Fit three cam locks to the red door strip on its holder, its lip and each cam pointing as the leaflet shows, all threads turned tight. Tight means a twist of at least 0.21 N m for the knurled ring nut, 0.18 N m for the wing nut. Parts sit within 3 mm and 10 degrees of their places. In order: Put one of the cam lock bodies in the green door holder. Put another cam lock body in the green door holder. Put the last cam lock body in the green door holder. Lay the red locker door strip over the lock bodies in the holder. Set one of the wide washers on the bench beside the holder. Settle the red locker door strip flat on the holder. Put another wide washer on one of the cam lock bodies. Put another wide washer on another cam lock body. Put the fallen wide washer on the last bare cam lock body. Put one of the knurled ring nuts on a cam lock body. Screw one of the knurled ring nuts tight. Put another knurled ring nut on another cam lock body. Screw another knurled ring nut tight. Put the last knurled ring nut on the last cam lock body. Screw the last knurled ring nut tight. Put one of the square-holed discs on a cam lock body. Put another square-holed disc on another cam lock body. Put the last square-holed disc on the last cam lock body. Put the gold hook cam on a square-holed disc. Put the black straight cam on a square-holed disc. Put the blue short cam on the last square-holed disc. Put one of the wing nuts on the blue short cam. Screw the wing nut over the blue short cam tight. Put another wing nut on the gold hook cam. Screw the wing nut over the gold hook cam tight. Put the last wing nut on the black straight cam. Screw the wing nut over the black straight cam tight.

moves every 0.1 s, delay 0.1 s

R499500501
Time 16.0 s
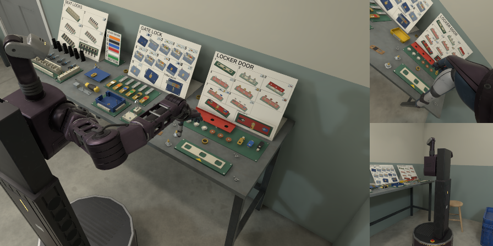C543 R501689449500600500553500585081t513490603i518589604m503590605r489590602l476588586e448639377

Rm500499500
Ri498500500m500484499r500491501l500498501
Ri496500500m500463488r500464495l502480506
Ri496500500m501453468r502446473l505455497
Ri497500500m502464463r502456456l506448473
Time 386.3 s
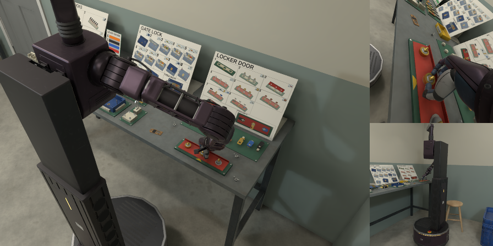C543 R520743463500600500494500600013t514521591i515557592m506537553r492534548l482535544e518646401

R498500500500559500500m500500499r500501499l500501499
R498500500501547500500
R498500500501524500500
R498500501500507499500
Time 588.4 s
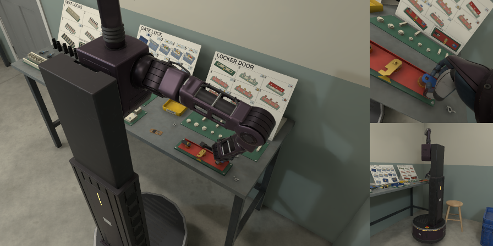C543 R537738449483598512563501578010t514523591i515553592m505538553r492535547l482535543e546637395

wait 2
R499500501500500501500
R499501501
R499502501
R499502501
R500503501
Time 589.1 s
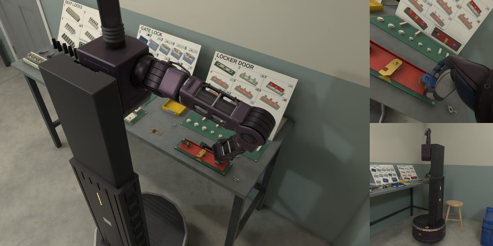C543 R537738449482598512563502578010t514523591i515553592m505538553r492535547l482535543e546638396

R500504501
R500504501
R500503501
hold
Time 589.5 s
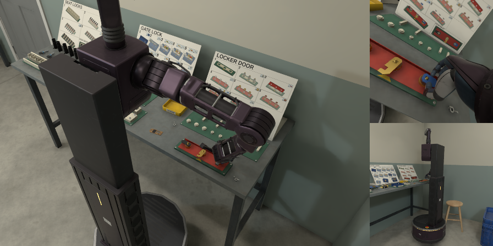C543 R537740449482598512563502578010t514523591i515553592m505538553r492535547l482535543e547639397

R500501501
R499501500
hold
R500500501
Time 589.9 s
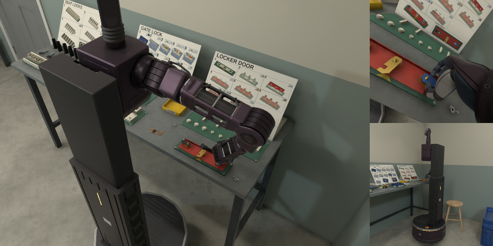C543 R537740449482598512563502578010t514523591i515553592m505538553r492535547l482535543e547639397

R500500502
R499500501
R498501500
R499501501
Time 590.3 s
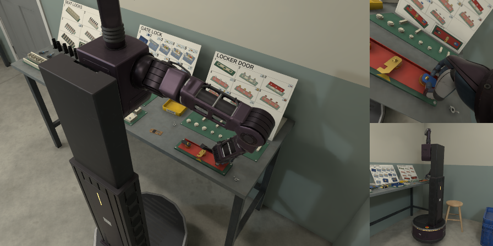C543 R537741449482598512563502578010t514523591i515553592m505538553r492535547l482535543e547640397

hold
R499500501
R498500501
hold
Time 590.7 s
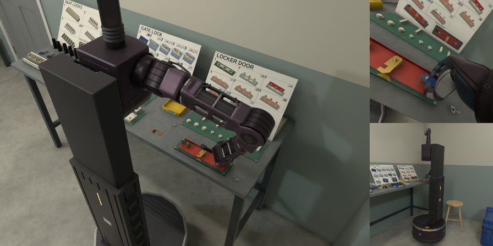C543 R537741449482598512563502578010t514523591i515553592m505538553r492535547l482535543e547640397

hold
R499500501
hold
hold
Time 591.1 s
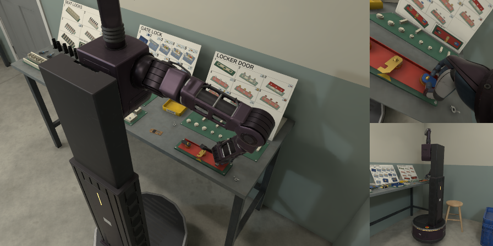C543 R537741449482598512563502578010t514523591i515553592m505538553r492535547l482535543e547640397

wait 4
Rt500504498i501496498
Rt501500500i500499500
Rt500498500i500502500
Rt499495500i499504500
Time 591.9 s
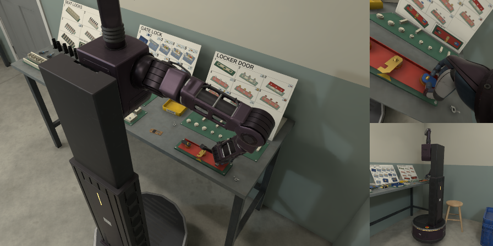C543 R537741449482598512563502578010t514523591i515553592m505538553r492535547l482535543e547640397

Rt499493500i499509499m500499502r500500501l500500501
Rt499496499i499507499m500500505r500499503l501498502
Rt500499499m500500505r500499506l500498504
Ri500501500m500500505l500499503
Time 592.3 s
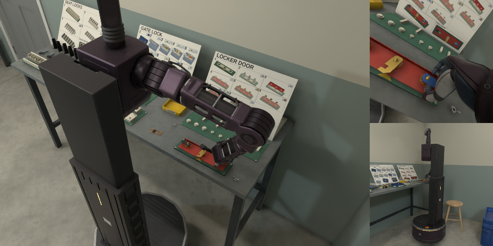C543 R537741450482598512563502578020t513517590i514561591m505538557r492534550l482533545e547640397

R500500501m500499504l500500502
Ri500499500m500499504r500500502l500501503
hold
Rr500500502l500500501
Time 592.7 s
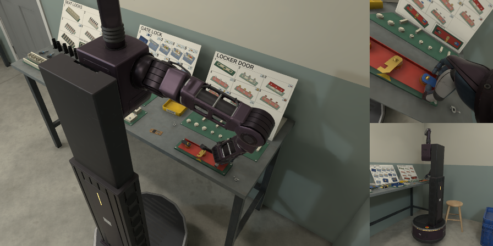C543 R537741450482598512563502578018t513518590i514561591m505536562r492534554l482534548e547640397

Rl500500501
Rl501499501
Rr500500501l500500501
Rl500499501e502499503
hold
Re504499507
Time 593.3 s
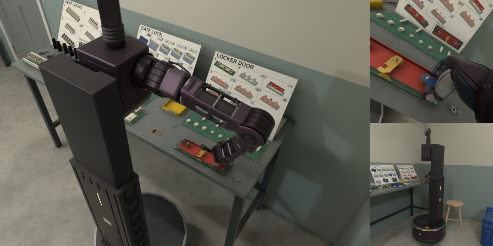C543 R537741449482598512563502578018t513518590i514561591m505537562r492534555l482533550e547640398

R499497500t500498500i500503500
R499492501
R499484500500498500500
R499475501501494499500
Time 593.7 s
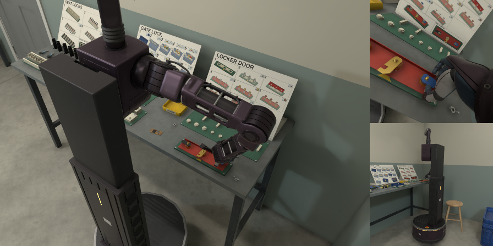C543 R537739450482598512563502578021t513516590i514563591m505537562r492534555l482532550e547637397

R500470501502485499500
R501471501503474498500
R502476500503471497500
R503485498501477497500
